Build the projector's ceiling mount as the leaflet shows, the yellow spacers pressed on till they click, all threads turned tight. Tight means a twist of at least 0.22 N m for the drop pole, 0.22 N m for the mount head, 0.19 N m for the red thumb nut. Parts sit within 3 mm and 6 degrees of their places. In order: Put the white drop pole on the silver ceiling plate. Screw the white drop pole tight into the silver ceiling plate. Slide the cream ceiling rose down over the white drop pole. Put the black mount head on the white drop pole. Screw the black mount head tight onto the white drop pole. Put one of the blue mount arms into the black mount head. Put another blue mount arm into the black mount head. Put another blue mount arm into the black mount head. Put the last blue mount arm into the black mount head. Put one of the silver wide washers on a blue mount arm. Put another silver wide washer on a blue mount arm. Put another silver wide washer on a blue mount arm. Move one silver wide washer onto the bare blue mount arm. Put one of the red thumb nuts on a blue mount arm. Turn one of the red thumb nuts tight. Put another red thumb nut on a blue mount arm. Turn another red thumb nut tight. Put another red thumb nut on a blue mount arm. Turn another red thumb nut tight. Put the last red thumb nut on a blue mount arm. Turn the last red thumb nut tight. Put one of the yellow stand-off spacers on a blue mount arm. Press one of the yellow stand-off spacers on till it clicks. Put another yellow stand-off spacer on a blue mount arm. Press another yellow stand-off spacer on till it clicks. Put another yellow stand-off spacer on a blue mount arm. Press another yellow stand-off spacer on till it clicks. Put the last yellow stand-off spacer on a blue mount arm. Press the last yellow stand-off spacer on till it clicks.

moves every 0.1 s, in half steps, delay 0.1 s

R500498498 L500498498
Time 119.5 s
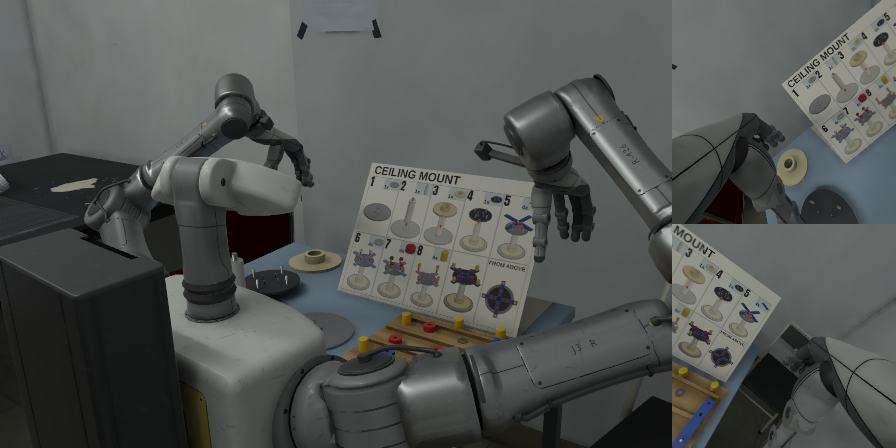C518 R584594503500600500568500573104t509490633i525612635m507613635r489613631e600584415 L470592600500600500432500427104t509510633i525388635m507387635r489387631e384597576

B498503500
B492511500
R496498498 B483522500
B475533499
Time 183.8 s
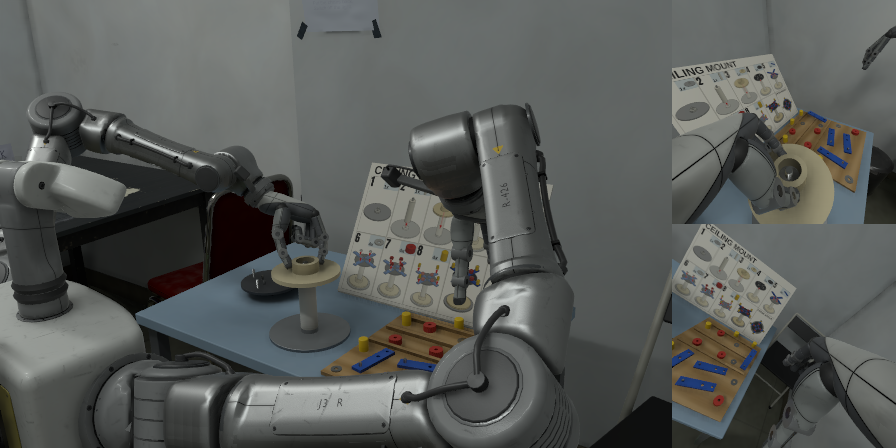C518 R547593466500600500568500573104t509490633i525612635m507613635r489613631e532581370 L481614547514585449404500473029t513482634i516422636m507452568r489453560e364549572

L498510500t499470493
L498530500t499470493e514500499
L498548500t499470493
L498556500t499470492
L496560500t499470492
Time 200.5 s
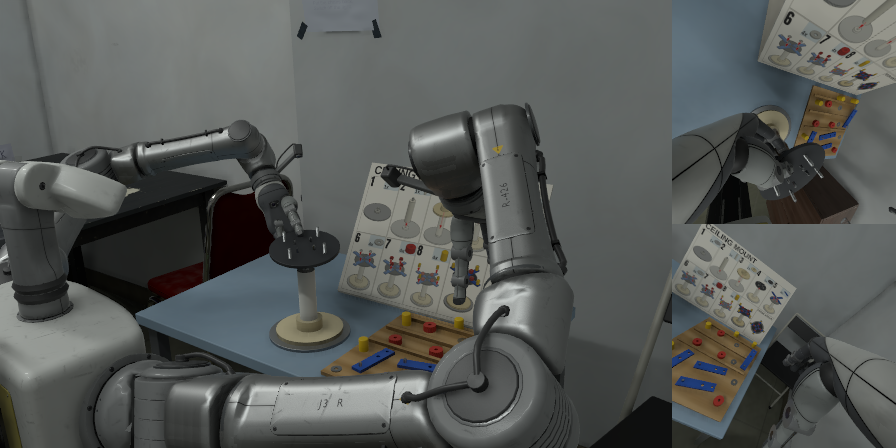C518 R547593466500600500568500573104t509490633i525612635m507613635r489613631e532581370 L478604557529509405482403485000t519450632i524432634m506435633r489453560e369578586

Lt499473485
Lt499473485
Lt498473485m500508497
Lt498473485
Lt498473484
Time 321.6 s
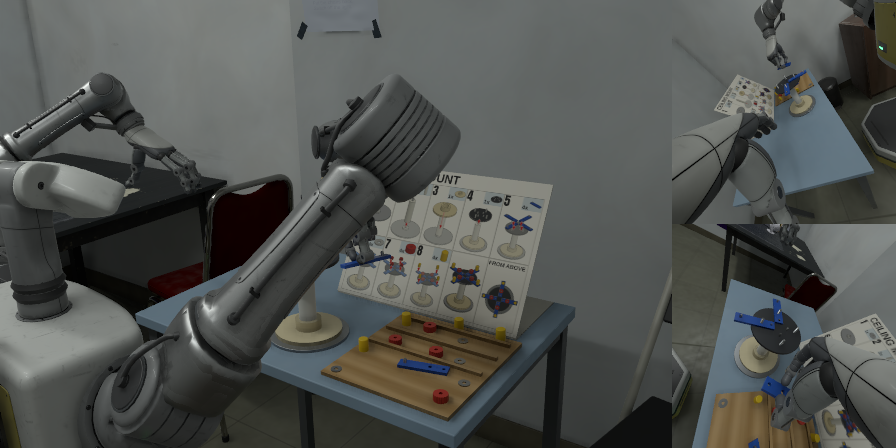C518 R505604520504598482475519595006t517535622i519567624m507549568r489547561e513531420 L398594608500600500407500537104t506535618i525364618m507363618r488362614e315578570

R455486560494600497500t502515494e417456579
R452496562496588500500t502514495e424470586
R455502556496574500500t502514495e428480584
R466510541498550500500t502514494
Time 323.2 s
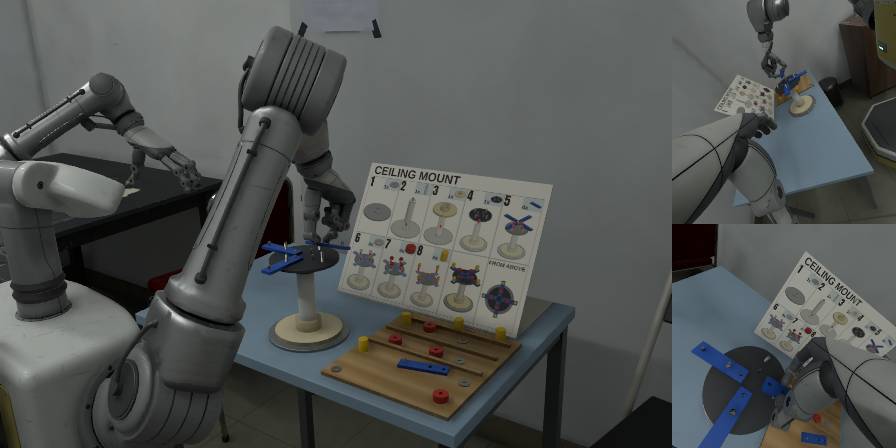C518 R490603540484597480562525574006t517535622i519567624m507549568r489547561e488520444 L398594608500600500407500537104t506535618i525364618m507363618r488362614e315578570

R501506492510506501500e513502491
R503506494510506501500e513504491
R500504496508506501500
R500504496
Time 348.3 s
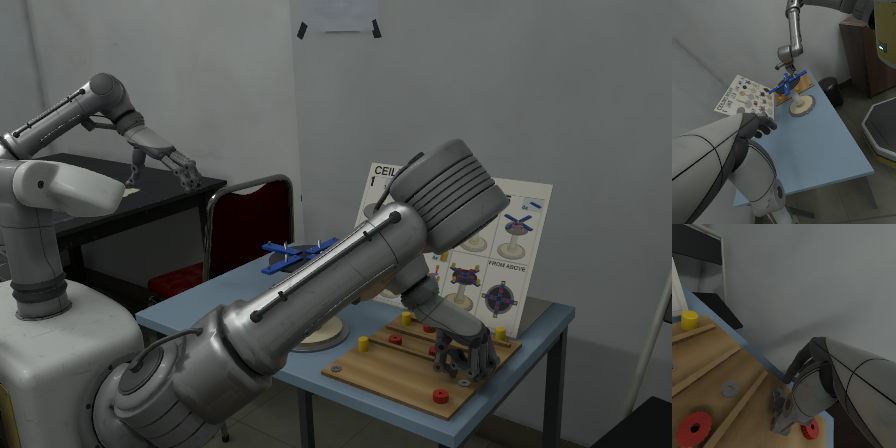C518 R547648491503600498587497451011t517531622i518571624m506546579r489543571e530552429 L398594608500600500407500537104t506535618i525364618m507363618r488362614e315577570

hold
Ri500499500
hold
Ri500498500
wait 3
Ri500498500
hold
hold
Ri500497500
hold
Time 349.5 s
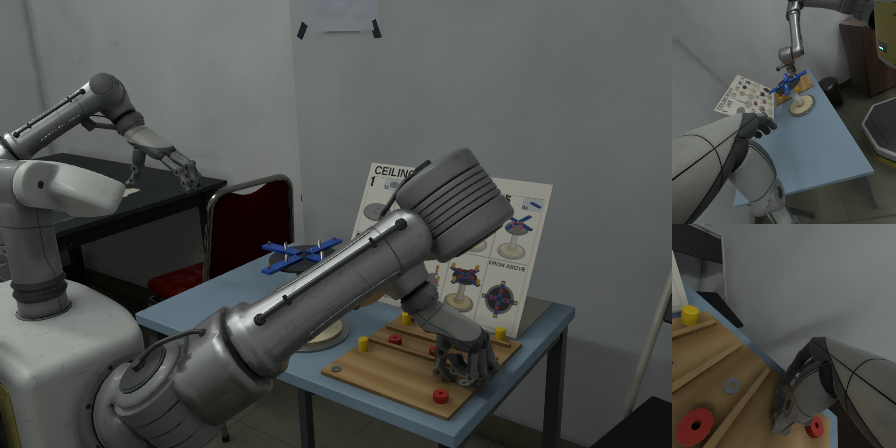C518 R547649491503600499587497451011t517531622i518571624m506546579r489543571e531554428 L398594608500600500407500537104t506535618i525364618m507363618r488362614e315578570

hold
R500502498t500503501i500496500
Rt501504501i501494500
Rt501504500
Rt501506500i501494500
Rt501505500i501494499
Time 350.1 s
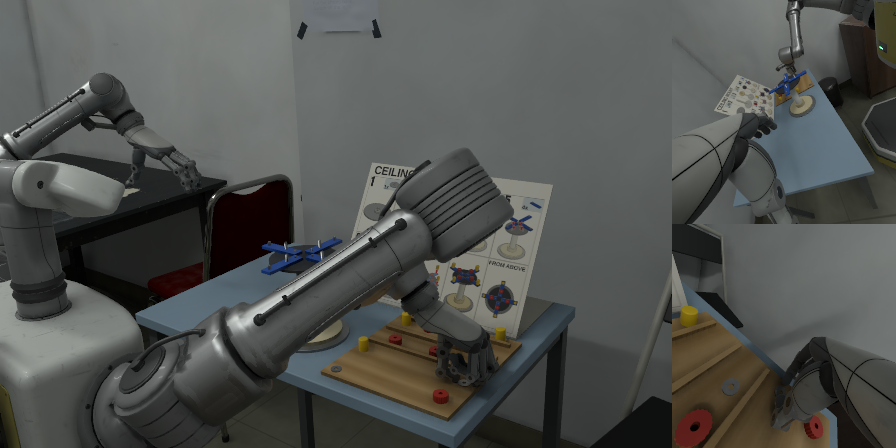C518 R547649491503600499587497451006t517536622i518568625m506546579r489543571e531554428 L398594608500600500407500537104t506535618i525364618m507363618r488362614e315578570

Rt501505500i501493499
Rt501505500
Rt500502499i500497499
Rt501505498i501494497m500501499r500500499
Rt501507497i501492496m501500496r500500497
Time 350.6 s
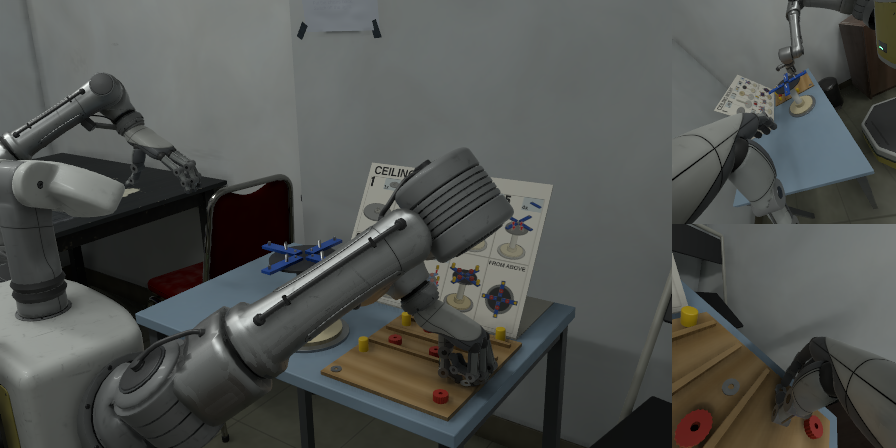C518 R547649491503600499587497451001t518539623i519567625m506546579r489543571e531554428 L398594608500600500407500537104t506535618i525364618m507363618r488362614e315578570

hold
Rt501507497m500500497r500500497
Rt500507497m500500497r500500497
Rt500507497m500500497r500500497
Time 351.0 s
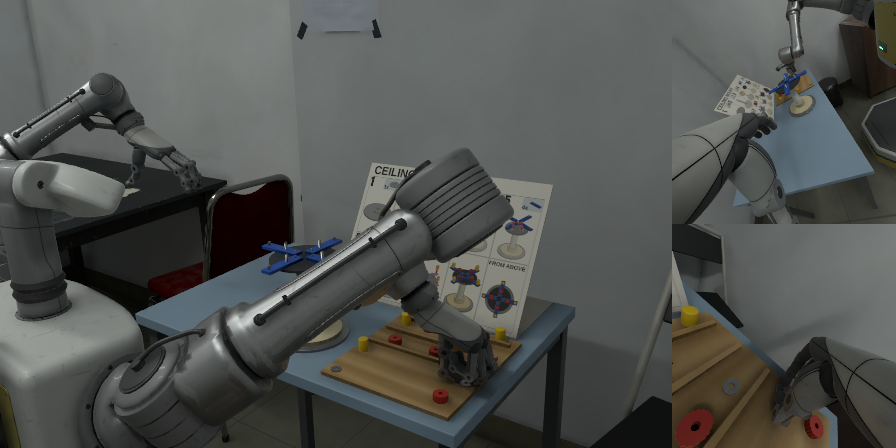C518 R547649491503600499587497451001t518539623i518567624m507547575r489543568e531554428 L398594608500600500407500537104t506535618i525364618m507363618r488362614e315578570

hold
Rt500507497m500500497r500501497
hold
Rt500507497m500500497r500501497
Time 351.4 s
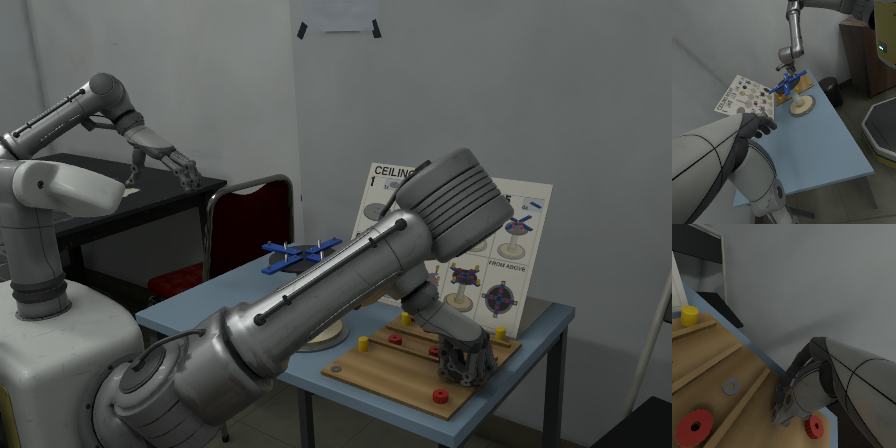C518 R547649491503600499587497451002t518539622i518567624m507547571r489544563e531554428 L398594608500600500407500537104t506535618i525364618m507363618r488362614e315578570

hold
R498492498t500507498m500501498r500501498
R496474500
R487452511502502502500t500506498i501493498m500502499r499502499
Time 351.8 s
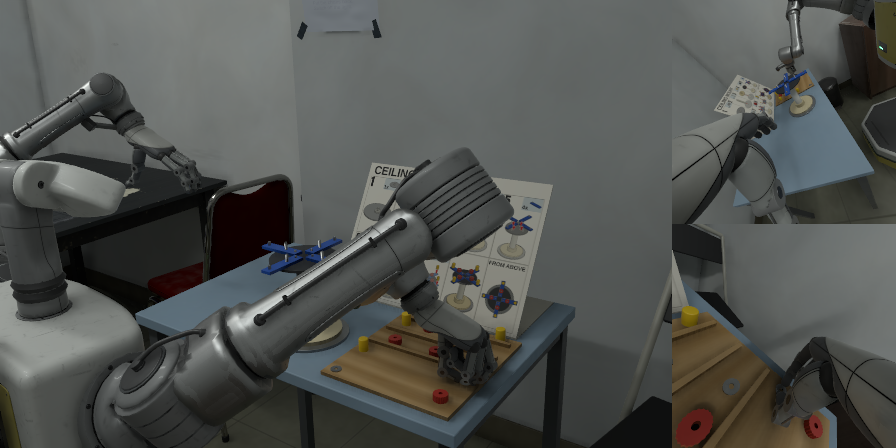C518 R547648492503600499587497451002t518539623i518566624m507547568r489545561e531554428 L398594608500600500407500537104t506535618i525364618m507363618r488362614e315578570

R471432528502502504500t500505498i501496498m500501501r500501501
R456420544503504506500t500504498m500500503r500499503
R447414556503504508500t500504498i501496498m500499504r500499504e461458537
R442412561505506508500t500504499r500499503
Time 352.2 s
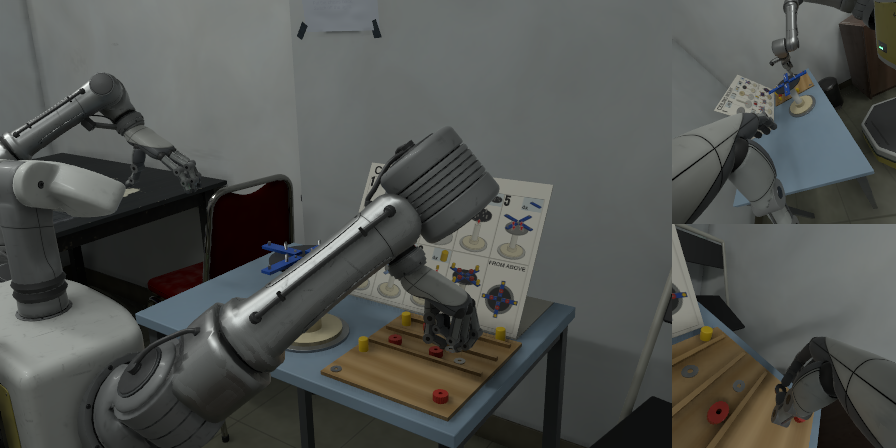C518 R540634499500600501586501449002t518539623i519566624m507548570r489545562e527548429 L398594608500600500407500537104t506535618i525364618m507363618r488362614e314578570

R440412563505506510500
R438418563507506511500
R436424567507506511500t500505498m500500501
R432428570507508511500t500505498i500495498
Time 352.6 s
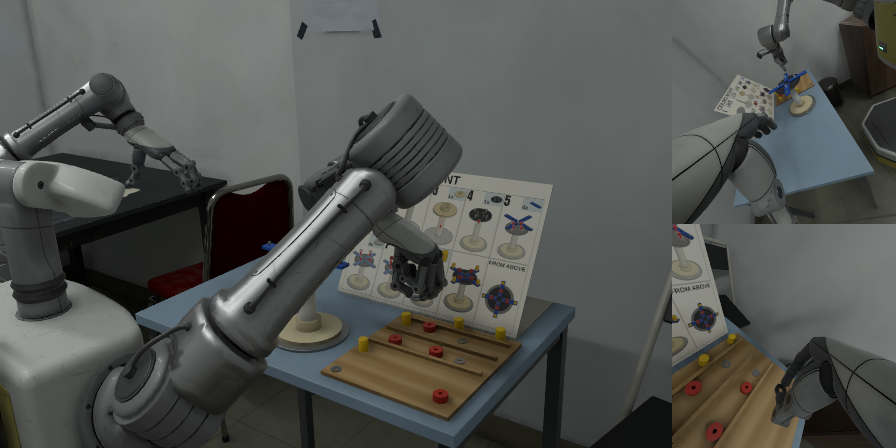C518 R527617512493600505584509446002t518539623i519566624m507548572r489545565e519540437 L398594608500600500407500537104t506535618i525364618m507363618r488362614e315578570

R427436574509508513500t500505498
R425446576509508513500t500505498m500500499r500500499e450486566
R423456580509506511500t500506498i501494498e446490572
R420468583507506509500t500507498i501493498m500500498r500501498
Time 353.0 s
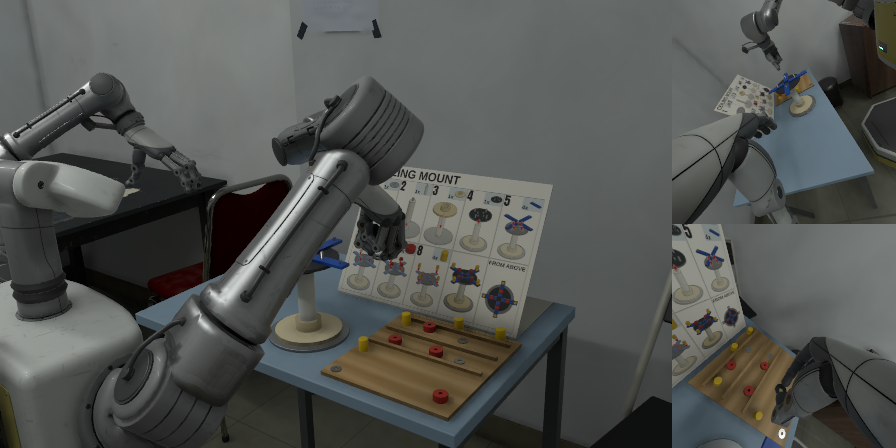C518 R512605529485598511579518442002t518539623i518566624m507548572r489545564e509536449 L398594608500600500407500537104t506535618i525364618m507363618r488362614e315578570

R418482583507506509500t500507497i501493497m500501497r500501498
R421494579507506509500t500507497r500501498
R427500572507504507500t500507498m500501498r500501498
R443504557506502505500t500507498
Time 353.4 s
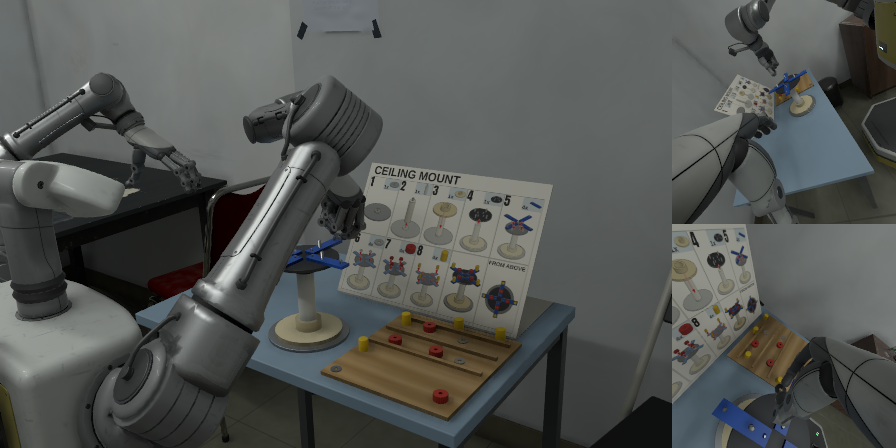C518 R495601547480597516575525439002t518539622i518566624m507549569r489546562e498537465 L398594608500600500407500537104t506535618i525364618m507363618r488362614e315578570

R463512537t500507498m500500499
R480512518t500507497
R493506505502500502500t500506497i501494497
R500500498t500504498i501495498m500499501r500499501
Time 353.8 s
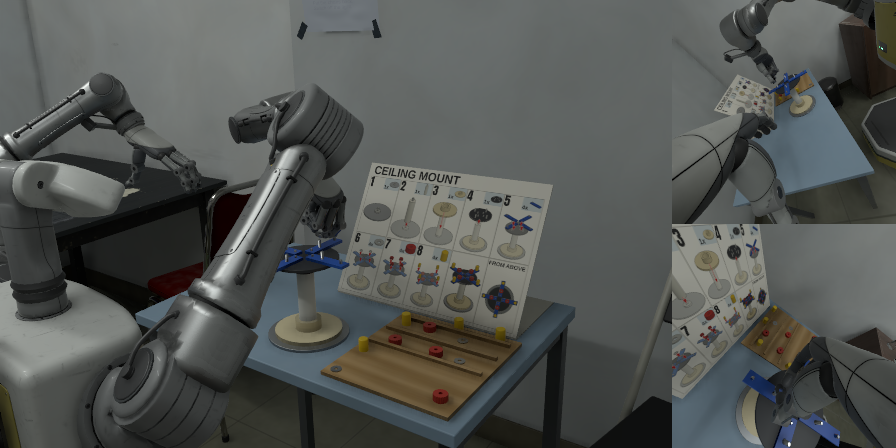C518 R487603554479596517575527439002t518539623i518566624m507549568r489547561e492540473 L398594608500600500407500537104t506535618i525364618m507363618r488362614e315578570

Rt500504498i501496498m500499503r500499502
Rt500504499m500499504r500499503
Rt500504499r500499503
hold
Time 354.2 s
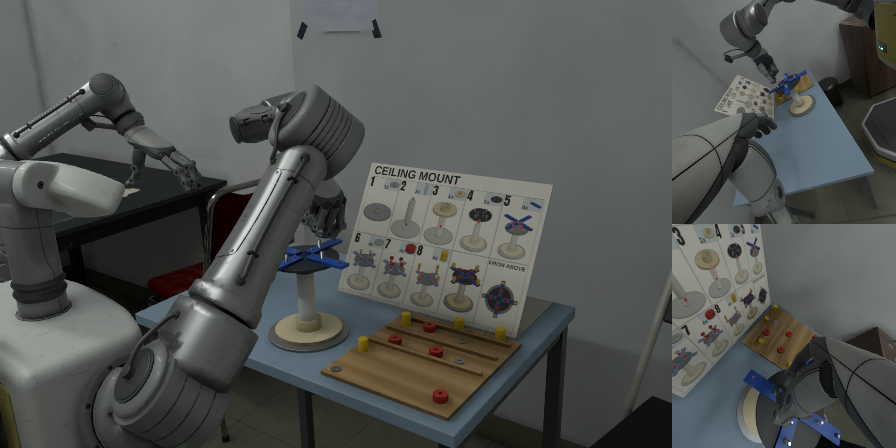C518 R487604554478596518574528439002t518539623i518566624m507547572r489546563e492540473 L398594608500600500407500537104t506535618i525364618m507363618r488362614e315578570

hold
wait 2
R500500496500500498500
R498504496500502496500
R498506496501502494500
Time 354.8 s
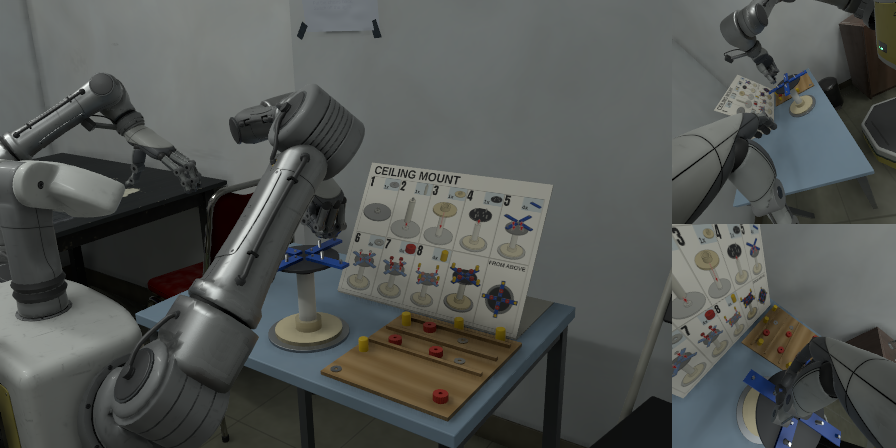C518 R488604554479596518575527439002t518539623i519566624m507547572r489545564e492540473 L398594608500600500407500537104t506535618i525364618m507363618r488362614e315578570

R498506496503502494500e490496505
R498504496t500504499m500500501r500500501
R498502496500500498500t500504499
R500502496t500504498
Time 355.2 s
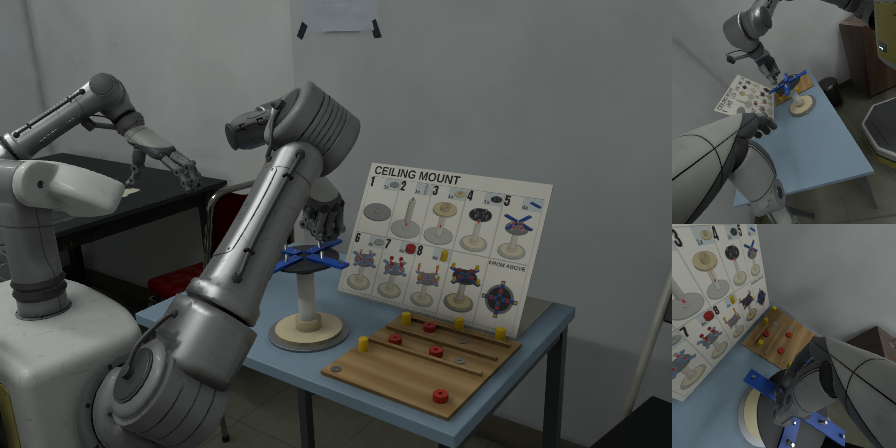C518 R487605554482597519575526439002t518539623i519566624m507547573r489545565e491539473 L398594608500600500407500537104t506535618i525364618m507363618r488362614e315577570

Rt500504498
R498500498t499504498
R498500498t499504499
R498500498500500498500t499504499
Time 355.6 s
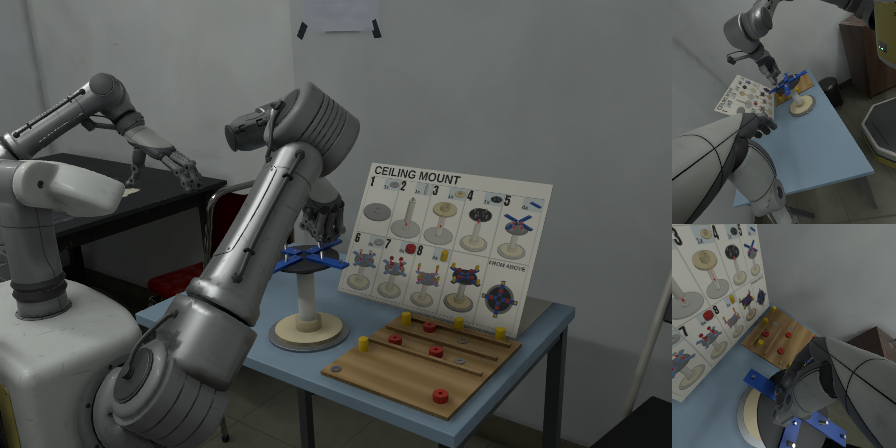C518 R487606554483597518575525439002t518539623i519566624m507547573r489545565e491539474 L398594608500600500407500537104t506535618i525364618m507363618r488362614e315578570

R498500500496500496500t499504499e479500514
R496500500491500489500t499504498e456496524
R494500501484500480500t499504498e435500536
R494500501480500474500t499504498e420504543
